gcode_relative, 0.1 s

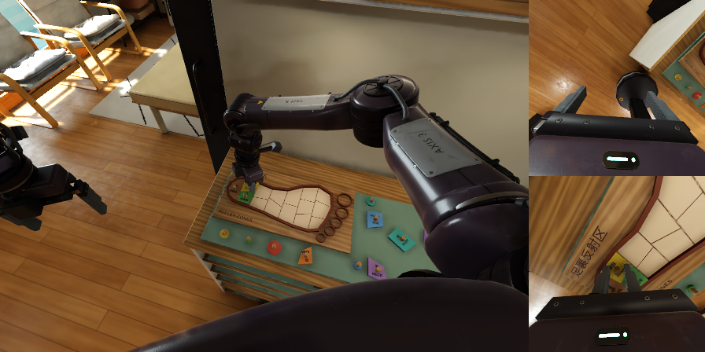R 547 -98 40, 0 0 -100, -99 -14 0, 26. L 435 289 255, 0 0 -100, 0 -100 0, 110. Base. Camera 127 -19 681, 56 -17 -81, -29 -96 0

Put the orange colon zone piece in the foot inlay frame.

T1 G91 G1 X-0.1 Y-0.3 Z5.0
